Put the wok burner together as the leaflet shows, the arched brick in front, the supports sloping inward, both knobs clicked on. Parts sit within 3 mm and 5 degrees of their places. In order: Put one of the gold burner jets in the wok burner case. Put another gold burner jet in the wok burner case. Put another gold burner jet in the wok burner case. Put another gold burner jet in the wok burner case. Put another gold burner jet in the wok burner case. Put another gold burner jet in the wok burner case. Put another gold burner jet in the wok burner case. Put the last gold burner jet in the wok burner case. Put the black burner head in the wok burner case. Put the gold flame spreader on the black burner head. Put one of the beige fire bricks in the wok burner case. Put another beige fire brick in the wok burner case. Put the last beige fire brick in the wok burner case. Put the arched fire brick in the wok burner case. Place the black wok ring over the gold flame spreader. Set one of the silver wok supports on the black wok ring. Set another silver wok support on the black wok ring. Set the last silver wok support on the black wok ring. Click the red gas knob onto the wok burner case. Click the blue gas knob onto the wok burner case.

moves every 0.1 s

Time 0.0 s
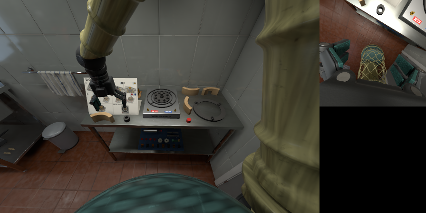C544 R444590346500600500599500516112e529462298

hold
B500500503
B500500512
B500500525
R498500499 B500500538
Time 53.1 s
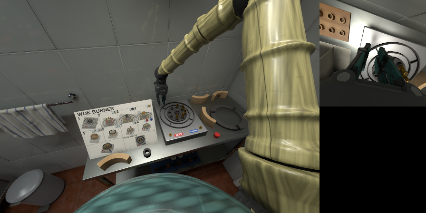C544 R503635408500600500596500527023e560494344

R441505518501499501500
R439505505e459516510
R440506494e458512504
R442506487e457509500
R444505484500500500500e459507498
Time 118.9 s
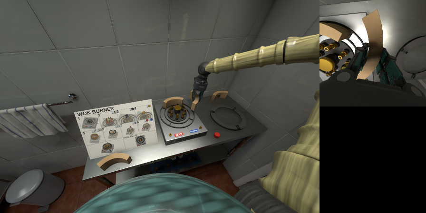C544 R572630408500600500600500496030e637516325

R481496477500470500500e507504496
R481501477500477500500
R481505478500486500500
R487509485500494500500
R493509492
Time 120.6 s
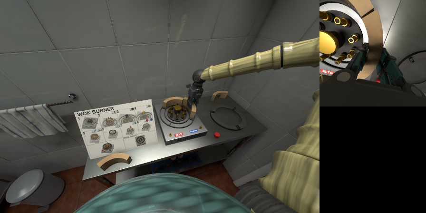C544 R563637397500600500597500526030e638517325

R499504499
R500504499
R499503499
R499502499
R499501499
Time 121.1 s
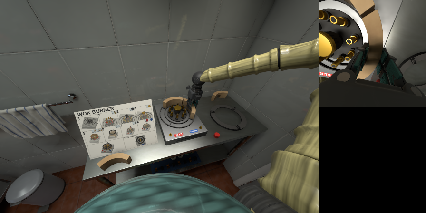C544 R563640397500600500597500526030e638519327

hold
hold
hold
R499500500500500500521
hold
hold
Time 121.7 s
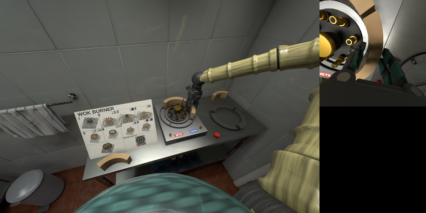C544 R563640398500600500597500526052e637519327

R500500499
R500495499
R500486499
R497476498
R493467496e503489489
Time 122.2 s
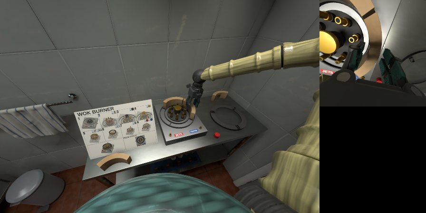C544 R563635397500600500597500526051e638517325

R483464488500499500500e500486489
R469467477500496500500e492481493
R456474469500490499500e484480500
R449482465499482499500e480484506
R447489463499477500500e477487510
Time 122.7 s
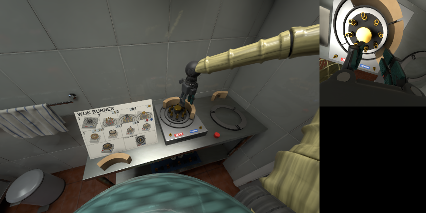C544 R545619385501600501592499540051e633508323

R446492462499475501500e475487512
R446492461499475501500e472488513
R445492461500475500500e469489515
R445492461500475500500e466490516
R446492462499475501500e464490516
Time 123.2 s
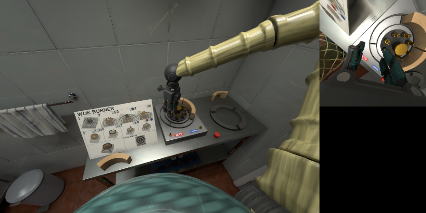C544 R519615366501600501568499574051e616500330

R446493461499474501500e461491516
R445493461499475501500e458492516
R444494460499474501500e455494517
R445495462499475501500e453495517
R445497462499475501500e449497516
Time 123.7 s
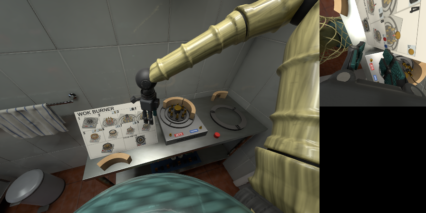C544 R487611343501600501522499598051e592495338

R445500461499475501500e446500516
R445504461499475501500e443503515
R446508462499476501500e440506514
R447514463500481501500e437508511
R448521463500488501500e433509508
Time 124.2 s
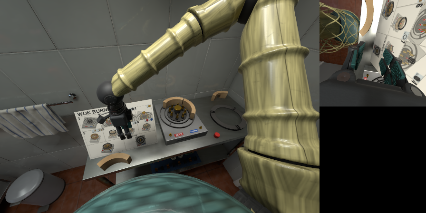C544 R458614322501600501479500598051e559495345

R452529467499494501500e433511505
R459539471e436515504
R471543480e447517503
R483541488e461517504
R491533494e474515504
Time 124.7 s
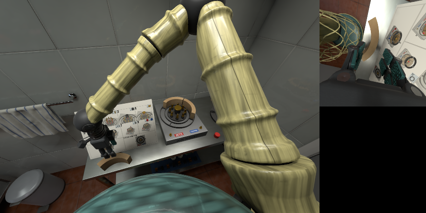C544 R440633309501600500474500597051e528503346

R496524497e484511503
R498516499e491507502
R499509500e496504501
R500505500e498502501
R501502500e500501501
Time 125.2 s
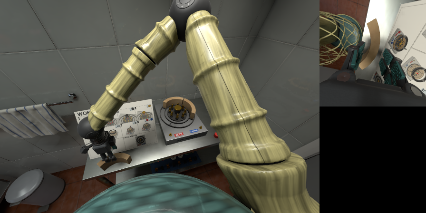C544 R439641309500600500474500597051e523507347

hold
R500500500
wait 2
R500503501
R500506503
R500508503
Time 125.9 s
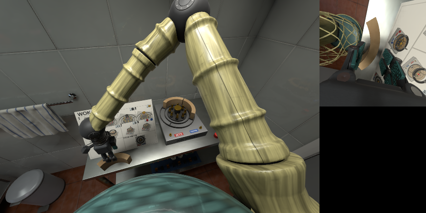C544 R439643309500600500474500597051e522507348

R501508502
R501513500
R500519500e490510503
R499521500e489511503
R500519500e490510502
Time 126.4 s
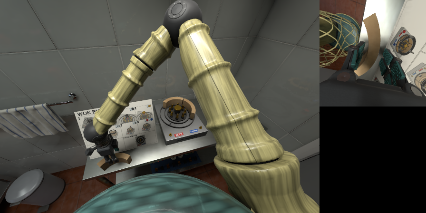C544 R439651310500600500474500597051e518512349

R501513500e493506501
R500507500e495504501
R500503500e497501500
Re499501500
hold
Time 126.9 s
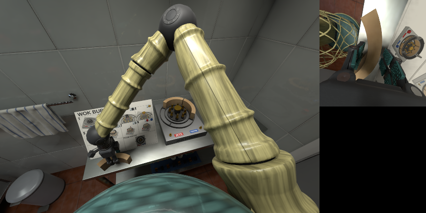C544 R440655310500600500474500597051e516514350

hold
hold
hold
R500501500
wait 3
R500500500500500500460
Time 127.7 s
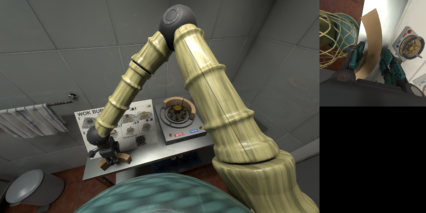C544 R440656310500600500474500597051e516514350

R500500500500500500460
R500500500500500500460
R500499500500500500463
hold
hold
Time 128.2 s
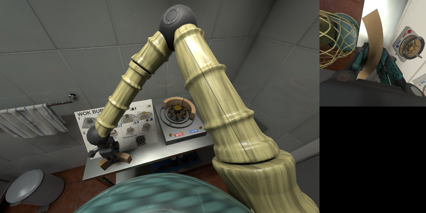C544 R440656310500600500474500597030e516514350

R500494500
R500485500
R501470501e518485497
R503453502e529479496
R507443506e539475495
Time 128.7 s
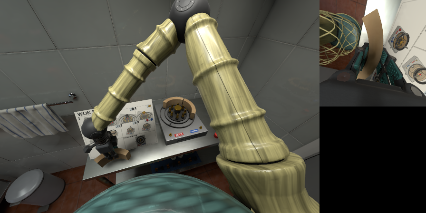C544 R441641311500600500474500597030e523508348

R511438511e546474494
R514438515500499500500e551478495
R518439519500497500500e555482496
R523443524500490500500e558491499
R526449527500478500500
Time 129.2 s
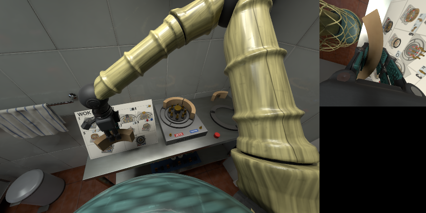C544 R450610321500600500463500593030e551497346

R528455530500470500500
R530458532500467500500e557515505
R531462533500467499500e556519506
R533466535500467499500
R534468537500466500500
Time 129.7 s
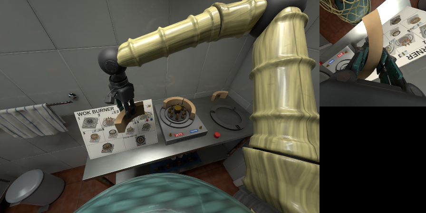C544 R465591337500600500419500559030e581504348

R535471537500467500500e547521500
R537474539500466499500e544524500
R538478540500466499500e540523498
R538483541500467500500e538524497
R540488542500468500500e537525497
